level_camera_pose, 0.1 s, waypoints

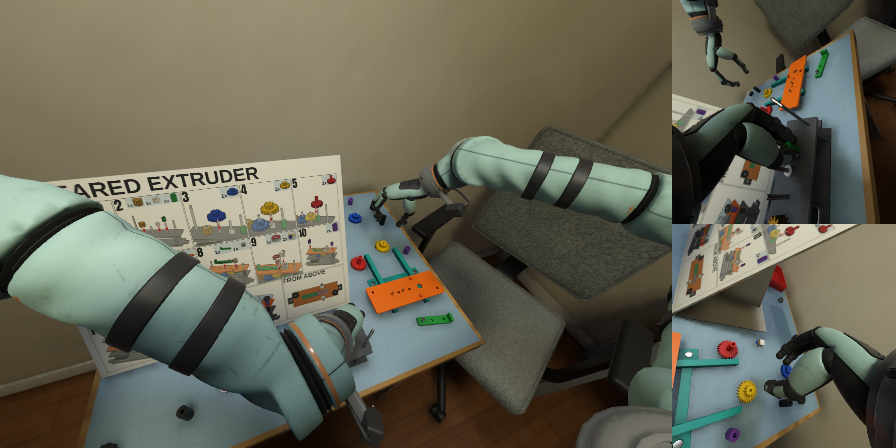R 160 369 389, 0 100 0, -91 0 41, 33, tips 12 17 104, 20 62 105, 5 62 105. L 56 414 142, 1 100 3, -47 3 -88, 6, tips 12 -27 105, 20 -45 106, 4 -48 105. Base. Head -21 29. Camera 481, 8 71 70, 99 -11 0
R540592347500600500409500541033t500500500i500500500m500500500 L514604286501600503453503412006t500500500i500500500m500500500 B500500500 E500500

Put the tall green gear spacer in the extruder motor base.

R540592347500600500409500541035t500499500i500501500m500501500 L514604286501600503453503412009t500501500i500498500m500498500
